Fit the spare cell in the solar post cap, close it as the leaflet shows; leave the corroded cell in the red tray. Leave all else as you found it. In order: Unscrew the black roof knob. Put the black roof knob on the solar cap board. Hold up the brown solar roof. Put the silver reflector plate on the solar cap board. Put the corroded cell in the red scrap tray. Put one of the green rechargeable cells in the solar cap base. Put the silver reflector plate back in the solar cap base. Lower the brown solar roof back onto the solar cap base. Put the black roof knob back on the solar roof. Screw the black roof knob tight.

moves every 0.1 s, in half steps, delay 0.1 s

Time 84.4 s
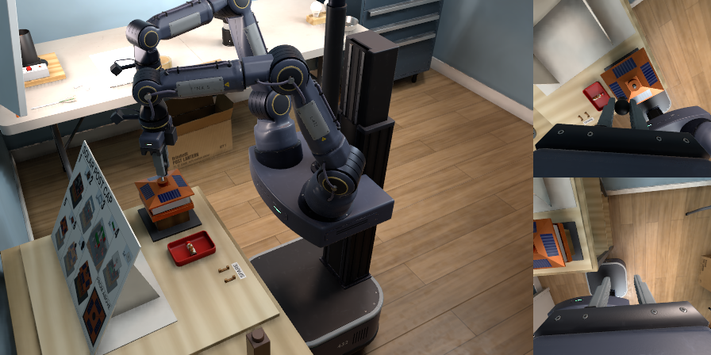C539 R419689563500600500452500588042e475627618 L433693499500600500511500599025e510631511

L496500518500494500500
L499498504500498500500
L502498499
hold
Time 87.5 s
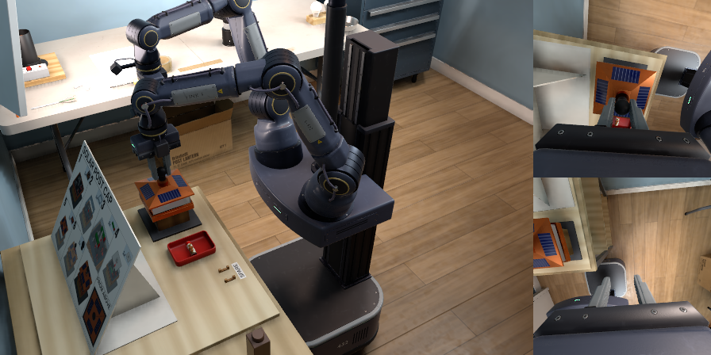C539 R419689563500600500452500588042e475627618 L431703504500600500593500538025e508632507

L502500499500610500500
L502500499500606500500
L502500499500606500500
L502500499500606500500
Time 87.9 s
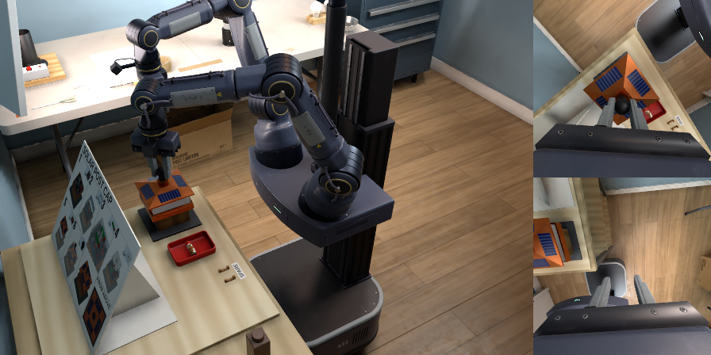C539 R419689563500600500452500588042e475627618 L431703504500600500595500467025e508633503

L502500499500610500500
L502500499500608500500
L502500499500608500500
L502500499500606500500
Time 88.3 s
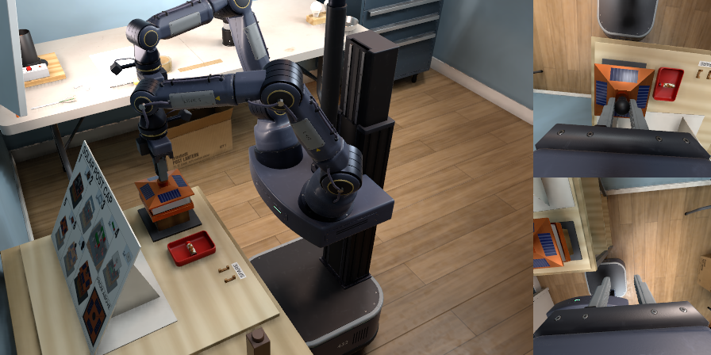C539 R419689563500600500452500588042e475627618 L431703504500600500540500408025e508634498

L502500499500606500500
L502500499500610500500
L502500499498608501500
L502500499498606501500
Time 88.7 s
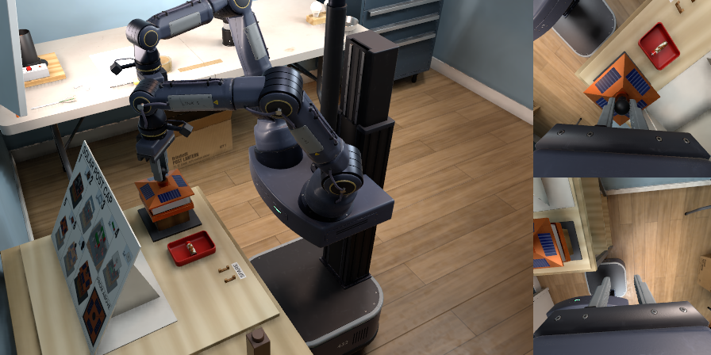C539 R419689563500600500452500588042e475627618 L431703504500600500461500408025e508635493

L502500499500610500500
L502500499500608500500
L502500499498606501500
L502500499500608500500
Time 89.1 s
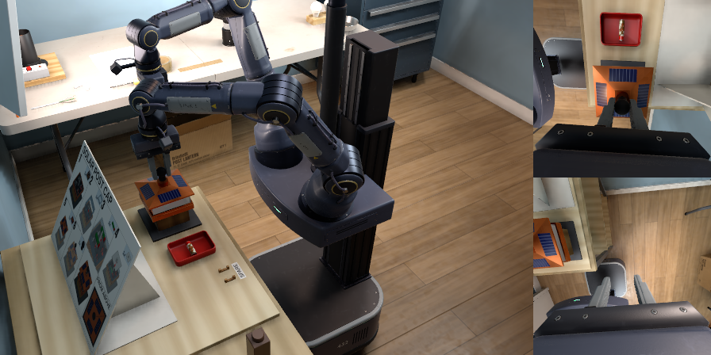C539 R419689563500600500452500588042e475627618 L431703504500600500406500466025e507637488

L502500499500610500500
L502500499500606500500
L502500499500608500500
L502500499500610500500
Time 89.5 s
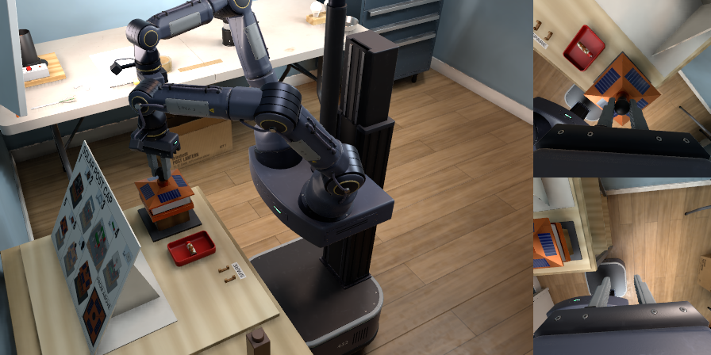C539 R419689563500600500452500588042e475627618 L431703504500600500416500555025e506640483

L502500499500608500500
L502500499500608500500
L502500499500604500500
L502500499500578500500
